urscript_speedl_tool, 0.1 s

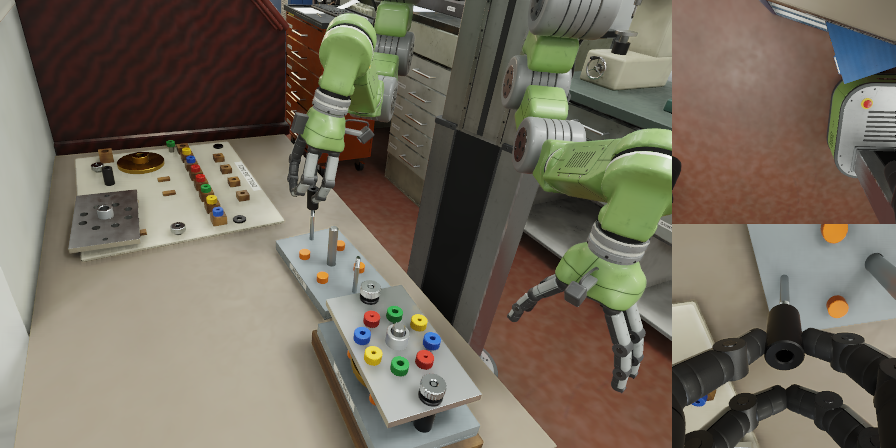R -30 393 727, -23 97 -8, 32 0 -95, 16, tips 19 -15 146, 18 16 146, -18 6 143, -18 -5 142. L 350 447 448, 0 100 0, -64 0 77, 126, tips 18 74 147, 18 -74 147, -18 -74 147, -18 74 147. Base. Camera 520, 4 53 84, 100 -7 0

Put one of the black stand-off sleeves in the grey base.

speedl(in_tool([0.005, -0.004, 0.019, 0.00, 0.00, 0.00]), a=5) # right
rq_move(254) # right
set_thumb([0.000, 0.000, 0.000]) # right
set_index([0.000, 0.000, 0.000]) # right
set_middle([0.000, 0.000, 0.000]) # right
set_ring([0.000, 0.000, 0.000]) # right
speedl(in_tool([0.000, 0.000, 0.000, 0.00, 0.00, 0.00]), a=5) # left
rq_move(0) # left
set_thumb([0.000, 0.000, 0.000]) # left
set_index([0.000, 0.000, 0.000]) # left
set_middle([0.000, 0.000, 0.000]) # left
set_ring([0.000, 0.000, 0.000]) # left
set_base([0.000, 0.000, 0.00])
